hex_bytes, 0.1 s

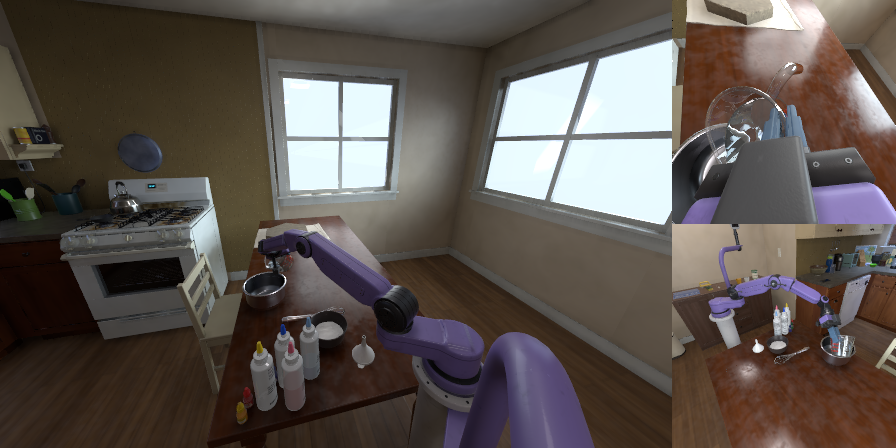R -236 481 949, 15 54 83, 93 -36 6, 11. Camera 709, 0 33 94, 100 0 0

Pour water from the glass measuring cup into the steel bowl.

7FA7F47F97DD8257EDFFF
